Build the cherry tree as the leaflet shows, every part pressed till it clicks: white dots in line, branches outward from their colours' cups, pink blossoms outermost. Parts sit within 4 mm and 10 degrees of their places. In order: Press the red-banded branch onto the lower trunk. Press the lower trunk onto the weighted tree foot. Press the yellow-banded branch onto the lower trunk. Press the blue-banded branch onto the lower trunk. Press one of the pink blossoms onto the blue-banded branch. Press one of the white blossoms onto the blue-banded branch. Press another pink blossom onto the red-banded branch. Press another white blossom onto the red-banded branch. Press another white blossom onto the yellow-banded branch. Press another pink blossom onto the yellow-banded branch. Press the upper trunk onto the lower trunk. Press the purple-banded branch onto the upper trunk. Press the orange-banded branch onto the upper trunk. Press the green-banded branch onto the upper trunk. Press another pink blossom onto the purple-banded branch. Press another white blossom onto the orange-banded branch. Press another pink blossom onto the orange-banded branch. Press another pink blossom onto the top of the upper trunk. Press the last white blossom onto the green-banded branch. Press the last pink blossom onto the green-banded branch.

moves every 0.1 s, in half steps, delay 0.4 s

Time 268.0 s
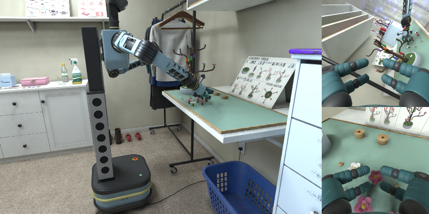C516 R573576555563561548561500420018t519482609i519517608m481517608r481483608e487504488 L503515674566483427479589460024t518520609i519480609m481480609r481520609e396545693

R508498508
hold
hold
hold
hold
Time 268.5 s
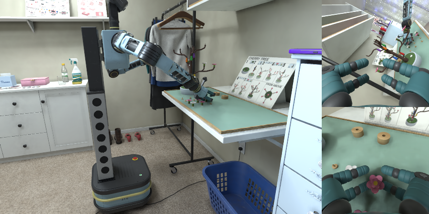C516 R576579558563561548561500420020t519482609i519518609m481519609r481482609e490506491 L503515674566483427479589460024t518520609i519480609m481480609r481520609e396545693

hold
hold
R498498502
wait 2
Rt500505500i500495500m500495500r500505500
hold
Rt500505500i500495500m500495500r500505500
Rt500505500i500495500m500495500r500505500
Rt500505500i500495500m500495500r500505500
Rt500505500i500495500m500497500r500505500
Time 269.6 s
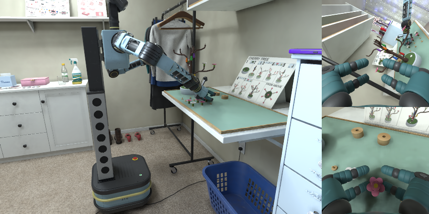C516 R577579558563561548560500420014t519485609i519515609m481516609r481485609e491506491 L503515674566483427479589460024t518520609i519480609m481480609r481520609e396545693

Rt500505500i500495500m500501500r500500499
Rt500505500i500495500m500501499r500499499
Rt500500499i500499499m500497498r500503498
Rt500501498i500498498m500494497r500506497
Rt500500498i500499498m500495498r500505498
